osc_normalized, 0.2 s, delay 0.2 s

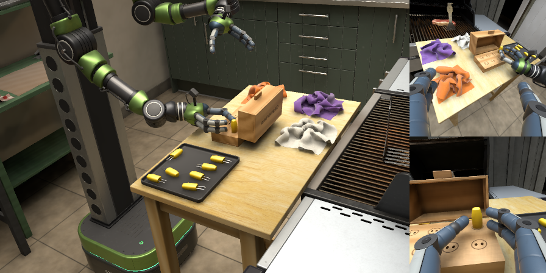R 688 -152 62, 100 -6 -5, -5 -100 3, 27, tips 0 -23 145, 12 21 147, -12 21 146. L 547 141 177, 67 -55 -50, -58 -81 12, 126, tips 0 75 145, 12 -74 147, -12 -74 147. Base. Camera 1309 -1099 687, -52 69 -51, 83 54 -11

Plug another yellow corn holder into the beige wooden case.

[-0.054, -0.017, 0.033, -0.081, -0.056, 0.145, 0.57, 0.000, 0.000, 0.000, 0.000, 0.000, 0.000, 0.000, 0.000, 0.000, 0.000, 0.000, 0.000, 0.000, 0.000, 0.000, -1.00, 0.000, 0.000, 0.000, 0.000, 0.000, 0.000, 0.000, 0.000, 0.000, 0.000, 0.000, 0.000]
